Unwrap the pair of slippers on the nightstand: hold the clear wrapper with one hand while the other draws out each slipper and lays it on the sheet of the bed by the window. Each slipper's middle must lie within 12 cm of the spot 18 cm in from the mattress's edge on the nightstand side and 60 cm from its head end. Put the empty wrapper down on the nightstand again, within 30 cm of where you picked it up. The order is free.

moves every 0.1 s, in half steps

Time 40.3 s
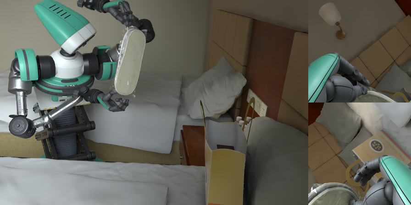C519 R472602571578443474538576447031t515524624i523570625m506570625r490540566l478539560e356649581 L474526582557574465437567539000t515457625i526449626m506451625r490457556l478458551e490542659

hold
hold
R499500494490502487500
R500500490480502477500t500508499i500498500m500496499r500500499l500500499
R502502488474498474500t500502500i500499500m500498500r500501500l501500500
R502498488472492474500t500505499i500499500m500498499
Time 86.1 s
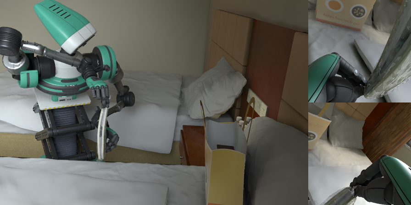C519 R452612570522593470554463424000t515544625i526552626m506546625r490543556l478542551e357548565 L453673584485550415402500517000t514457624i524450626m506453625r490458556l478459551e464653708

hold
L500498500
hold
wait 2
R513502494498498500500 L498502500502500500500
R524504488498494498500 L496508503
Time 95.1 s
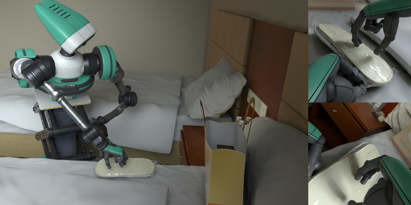C519 R465686569505600503590494543040t515519624i524574625m506574625r490540566l478539559e384580563 L447693588476570433406500534000t515456624i525449626m506453625r490457556l478458551e467652706

R499528508
R499526506498500502500e504522499
R497524507498500502500e502522498
R499516504e500514498
hold
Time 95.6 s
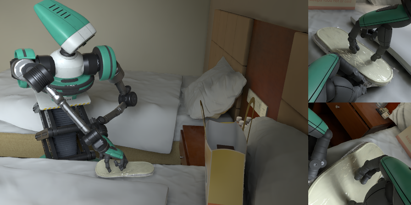C519 R465691570504600501590496542039t515519624i524574625m506574625r490540566l478539559e386584564 L447693588476570433406500534000t515456624i525449626m506453625r490457556l478458551e467652706

hold
R498504500i500501500
hold
L503498506
Rt501499500 L508496511
L510496515
Ri499500501 L513498516
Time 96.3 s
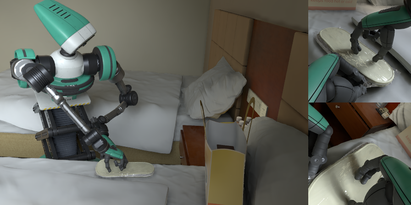C519 R465691570504600501590496542039t516520624i524575625m506574625r490540566l478539559e386584564 L448693589476570433406500534000t515456624i525449626m506453625r490457556l478458551e469651708

L514498514
L518496511
Rt498498500 L518496509
Ri501499500 L515496506
Rt497497501 L510498502
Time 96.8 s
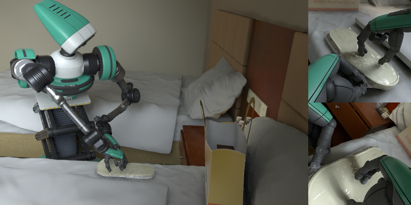C519 R465691570504600501591496542039t517521624i523576626m506574625r490540566l478539559e386584564 L452692592476570433406500534000t515456624i525449626m506453625r490457556l478458551e472648710

Rt496497501
Ri501498499
Rt496497500
Ri501498499
Rt496497500 L500498502
Rt496497500i501498500
R496498499t496497500
R491482495i500497500
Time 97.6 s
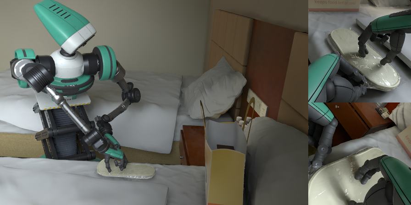C519 R465691570504600501591496542040t514519624i524575625m506574625r490540566l478539559e386583564 L452692592476570433406500534000t515456624i525449626m506453625r490457556l478458551e472648711

R484466490t498497500
R475454486502500498500
R465452483505502493500t502501500e452464479
R451462481507506483500t503502500i500501500e421486462
R436476480510508476500e389510451
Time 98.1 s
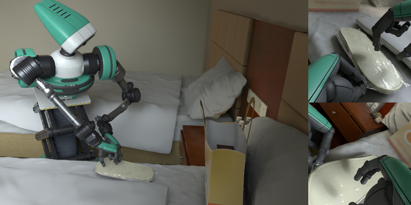C519 R458681566510599504591490540040t514518624i524573625m506574625r490540566l478539559e374576558 L452692592476570433406500534000t515456624i525449626m506453625r490457556l478458551e472647711

R426488479512510472500e367538450
R426492479513512470500e356554462 L501492496
R429498487513512468500e357572478 L503476491
R435506496511512468500t500501500e364586495 L504458487
R444514507511514466500e377596513 L505444483
